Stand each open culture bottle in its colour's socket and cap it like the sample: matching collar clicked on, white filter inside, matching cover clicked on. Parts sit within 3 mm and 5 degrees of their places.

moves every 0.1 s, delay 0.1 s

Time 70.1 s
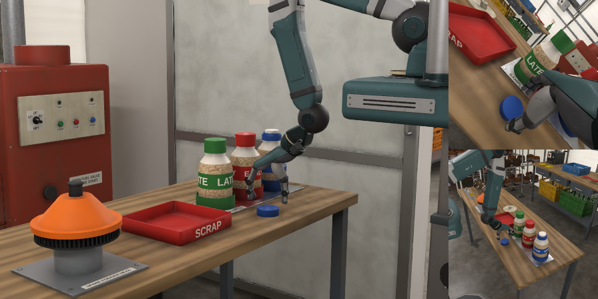C510 R529596620500600500414500551076t515501624i521593625m504592625e539457618

R500505500t500506500i500495500m500495500
R500511500
R500514500t500506500i500495500m500495500
R500513500t500505500i500495500m500495500
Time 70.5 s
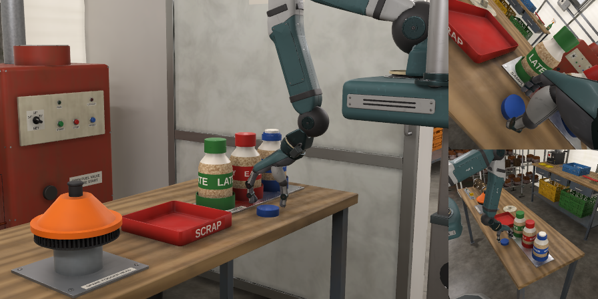C510 R529599620500600500414500551067t515506624i521588625m504588625e538460619

R500510500t500505500i500495500m500495500
R500506500t500505500i500495500m500495500
R500503500t500505500i500495500m500495500
Rt500504500i500495500m500495500
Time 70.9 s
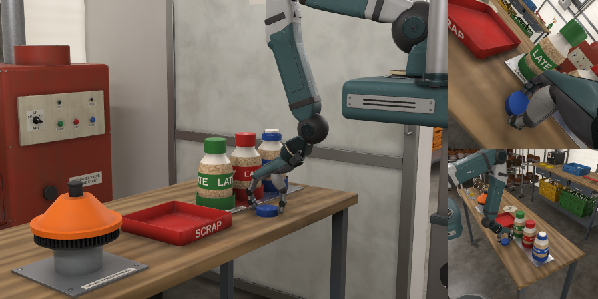C510 R529603620500600500414500551056t515511624i521583625m504582625e537464620

Rt500499500i500499500m500495500
Rt500503500i500498500m500499500
Rt500510499i500495499m500499499
Rt501518498i500491499m500497499
Ri499491499m500496499
